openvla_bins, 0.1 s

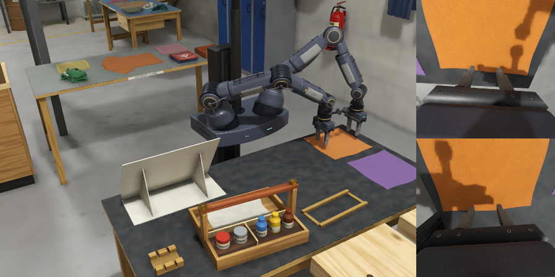R 582 10 2054, 4 88 48, 44 41 -80, 50. L 771 -40 2132, 4 88 48, -44 -42 79, 50. Base. Camera 1060, -4 -88 -48

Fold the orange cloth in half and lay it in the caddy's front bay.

128 131 130 128 128 128 117 128 132 131 128 128 128 117 128 128 128
